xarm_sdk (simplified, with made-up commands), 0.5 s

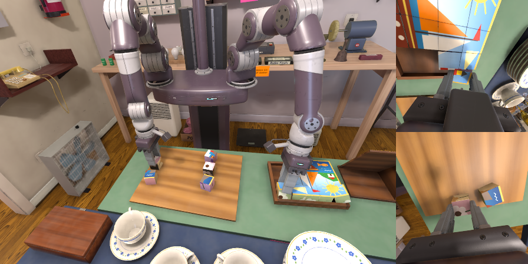R 377 -135 819, 0 0 -100, 100 -5 0, 38. L 441 346 815, 26 -15 -95, 96 6 26, 39. Base. Camera 894 202 1357, -78 -22 -59, -20 98 -9
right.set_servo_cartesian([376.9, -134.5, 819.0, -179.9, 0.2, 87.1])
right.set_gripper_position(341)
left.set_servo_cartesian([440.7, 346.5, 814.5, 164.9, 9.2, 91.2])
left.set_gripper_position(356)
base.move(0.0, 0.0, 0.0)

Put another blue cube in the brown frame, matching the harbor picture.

right.set_servo_cartesian([369.4, -108.8, 872.8, -179.7, -5.4, 78.2])
right.set_gripper_position(3)
left.set_servo_cartesian([429.6, 326.0, 863.5, 165.8, 13.8, 90.0])
left.set_gripper_position(459)
base.move(0.1, -0.1, 0.0)
